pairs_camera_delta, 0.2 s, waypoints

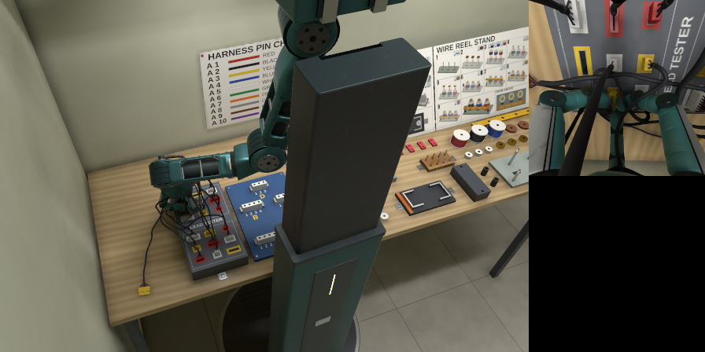R -241 93 1370, -1 65 76, -16 75 -65, 9, tips 0 -19 137, 7 4 137, -10 6 136. Base. Camera 1924, 2 -67 -75

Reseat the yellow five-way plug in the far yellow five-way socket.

position x=+1 y=+2 z=+1 rotation rx=-0.1 ry=+0.1 rz=-0.1 grip=-9 thumb thumb_x=+0 thumb_y=+7 thumb_z=-4 index index_x=-7 index_y=-4 index_z=-7 middle middle_x=+6 middle_y=-4 middle_z=-5 | base forward=+0 left=+0 turn_left=+0.0
